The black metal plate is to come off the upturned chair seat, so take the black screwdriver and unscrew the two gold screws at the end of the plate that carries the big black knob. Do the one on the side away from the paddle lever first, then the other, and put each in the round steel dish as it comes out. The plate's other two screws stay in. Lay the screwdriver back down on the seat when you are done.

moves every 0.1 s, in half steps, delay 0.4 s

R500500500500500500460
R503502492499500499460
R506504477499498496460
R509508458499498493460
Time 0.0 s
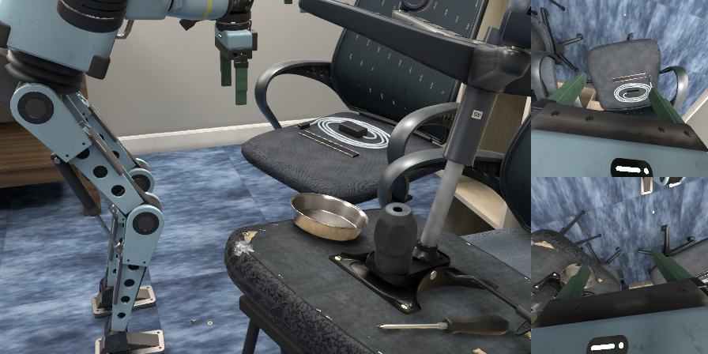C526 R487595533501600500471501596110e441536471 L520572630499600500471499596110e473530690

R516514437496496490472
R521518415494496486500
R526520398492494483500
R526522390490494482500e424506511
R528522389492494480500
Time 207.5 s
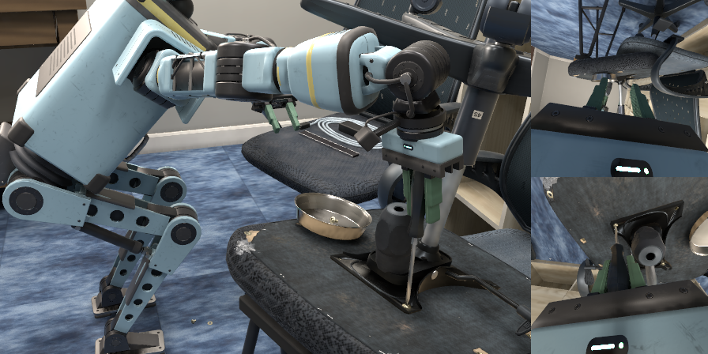C526 R561610440514599492447514584026e493572492 L516634581529551419594500534040e487618702

R499496482504590484500
R497498483503590486500
R497498486503590489500e496488504
R494498489502590490500
R494496491500584489500
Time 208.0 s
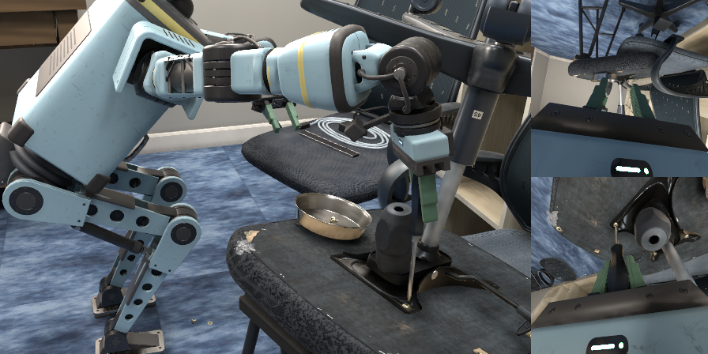C526 R561608437520597486501515599025e488571488 L516634581529551419594500534040e487618702

R496500496499552493500
R499500499500518497500
hold
hold
hold
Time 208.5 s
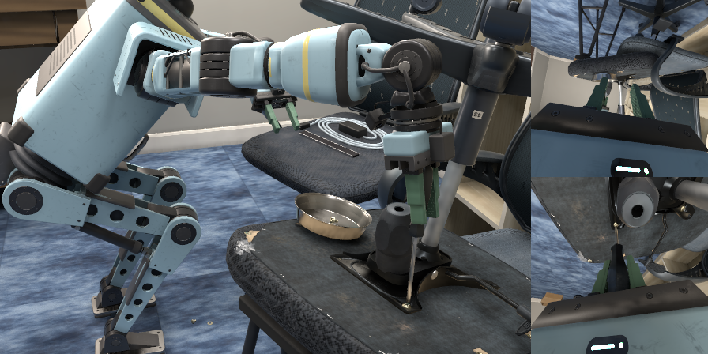C526 R559608434513595472574509567025e487569489 L516634581529551419594500534040e487618702

hold
Re503510497
Re503516494
Re503516494
Re503514494
R501500501e506518494
Re504516496
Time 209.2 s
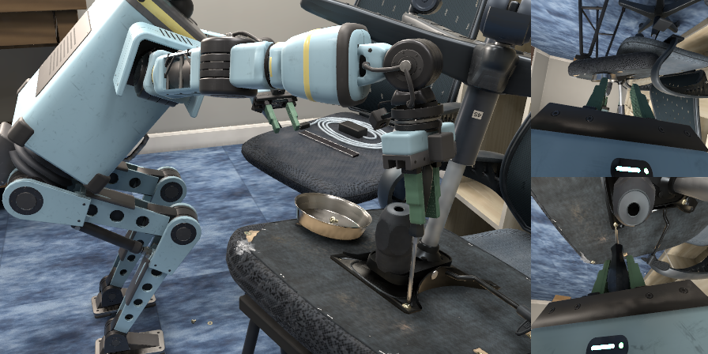C526 R559608434513595472575509566025e487570488 L516634581529551419594500534040e487618702

R500500500
hold
Re501506499
R500500500
hold
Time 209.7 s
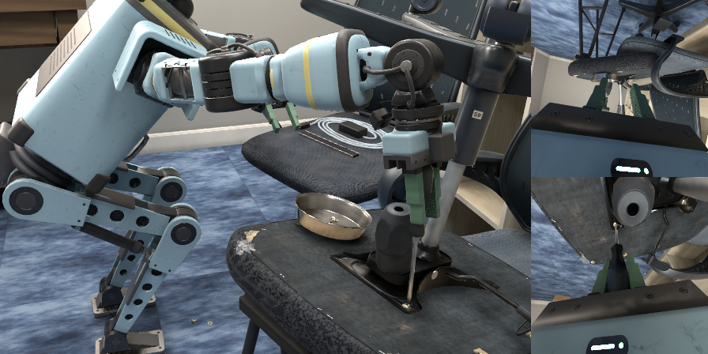C526 R560608434513595472575509566025e488574487 L516634581529551419594500534040e487618702

hold
R500498500500506500500
R497500497500536497500
R494502494499564493500
R496508496500548494500
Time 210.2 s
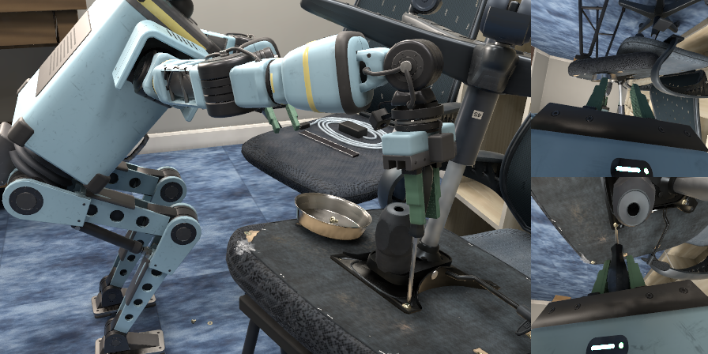C526 R559608434513595472575509566025e488575487 L516634581529551419594500534040e487618702

R497514497500518497500
R497518497
R499522496500492500500
R503522497500460506500
R507522499500426508500
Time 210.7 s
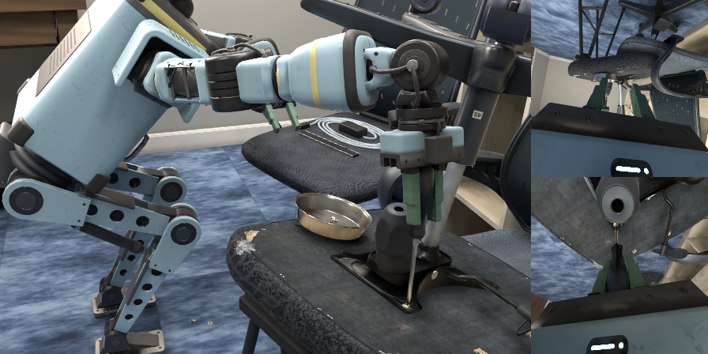C526 R559609433507595469592506538025e490575488 L516634581529551419594500534040e487618702

R507522501501410510500
R507520504501404513500
R507520507500402514500
R504520510498400513500
R503518511497400514500
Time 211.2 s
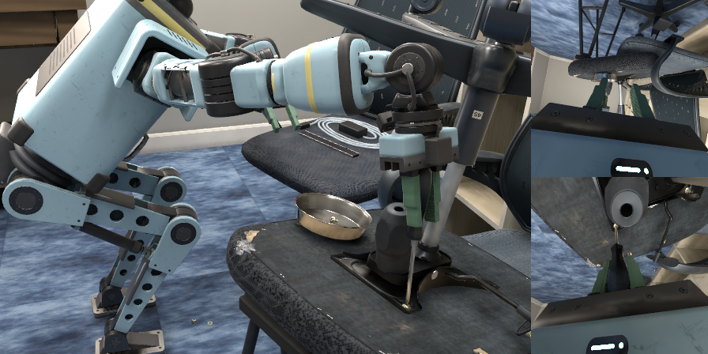C526 R559609434514595472573509567026e487577486 L516634581529550419594500534040e487618702

R501518513497402517500
R503518514496404518500
R501518513494412520500
R501516507497444514500
R500516500
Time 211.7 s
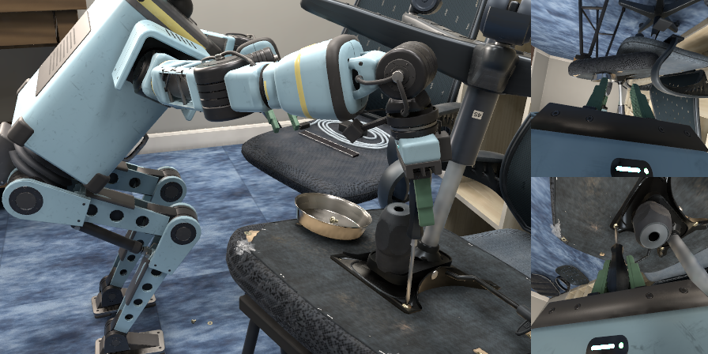C526 R560610438520597486491516598025e489576487 L516633581529550419594500534040e487618702

hold
hold
R501502496501504499500
R501492496501514496500
R502488490503544489500
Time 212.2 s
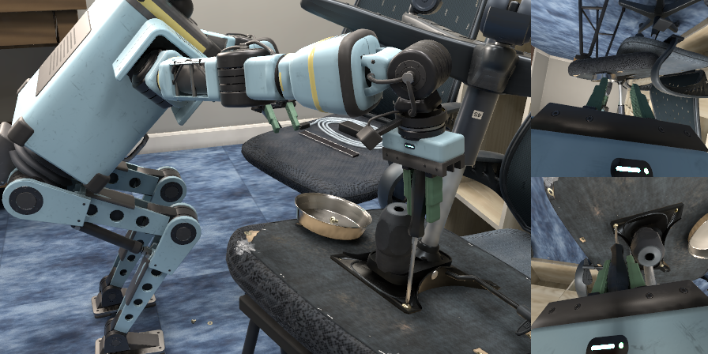C526 R561611441513599492443515581025e494574491 L516634581529550419594500534040e487618702

R499488484506574483500
R499492482507588482500
R500496483506590483500
R499496484503590486500
R496498484502592487500
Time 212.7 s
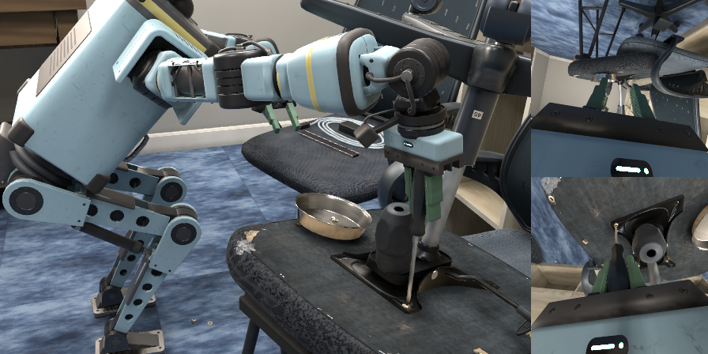C526 R561609440516598491458515589025e492574490 L516634581529551419594500534040e487618702

R494498489502590487500
R493498490500590489500
R493498493500590489500
R494500494500584492500
R494510494500552494500
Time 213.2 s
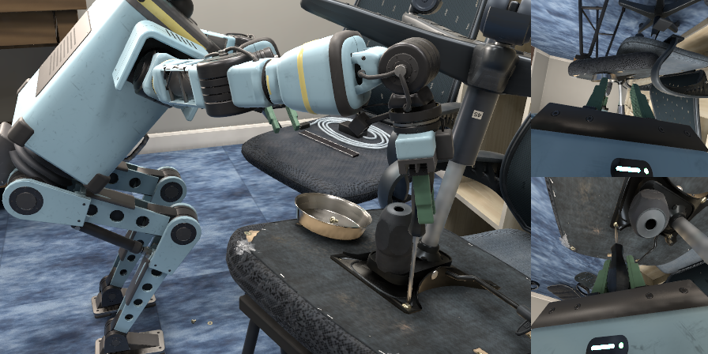C526 R560608435518596477549512587025e487575486 L516634581529551419594500534040e487618702

R497516497500512497500
R500512500501464504500
R506508503500426508500
R507508504500410511500
R507508507500406511500
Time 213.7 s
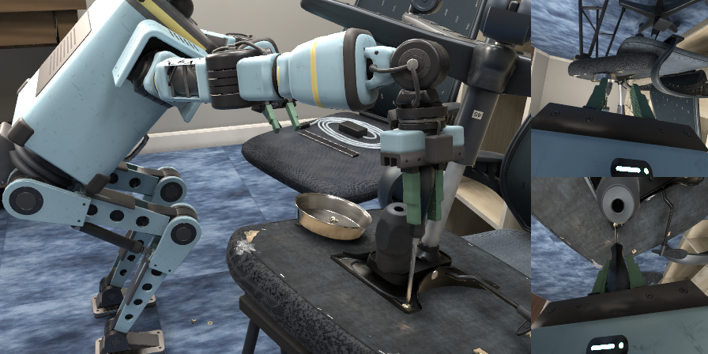C526 R559609433507595469592506539025e489574488 L516634581529551419594500534040e487618702

R506508511498404513500
R504508513497404514500
R503508514497404514500
R501510516496402516500
R501510518494404520500
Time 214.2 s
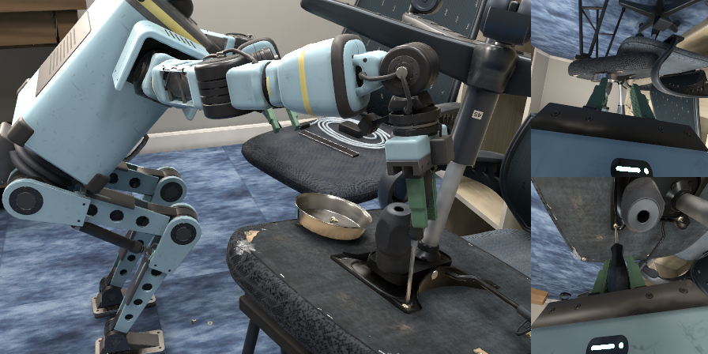C526 R560609435517596477552511585025e487576486 L516634581529550419594500534040e487618702

R500510517494412520500
R500510511496444513500
hold
hold
R500506497
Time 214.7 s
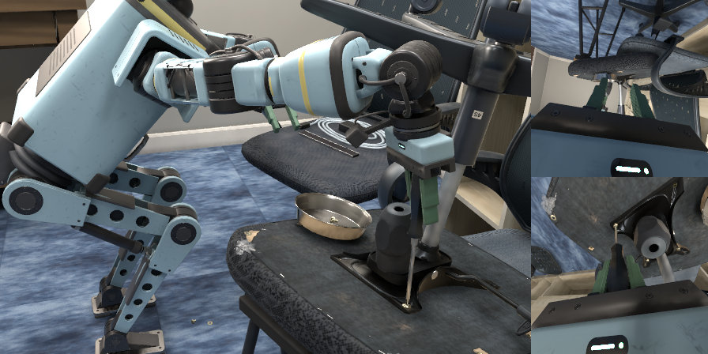C526 R561610440516598491458515590025e493574490 L516634581529551419594500534040e487618702

hold
hold
R501498499501502499500
R501490496501514496500
R502488490503548489500
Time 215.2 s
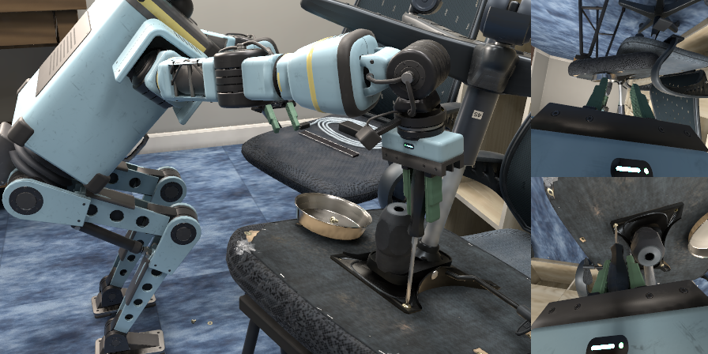C526 R561610441514599492444515582025e494574491 L516634581529551419594500534040e487618702

R500490483506582483500
R499494479506598480500
R497496480506602483500
R496496484504602484500
R496496487502602487500
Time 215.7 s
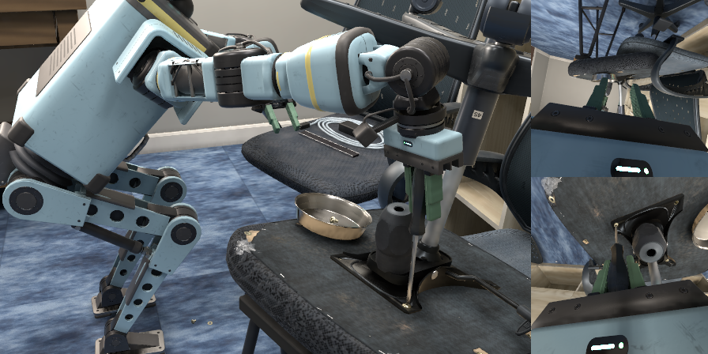C526 R561609439517598490467516593025e491574489 L516634581529551419594500534040e487618702

R493498487502604487500
R492498489499606487500
R492504491499588490500
R496512496500546494500
R500514500500490500500
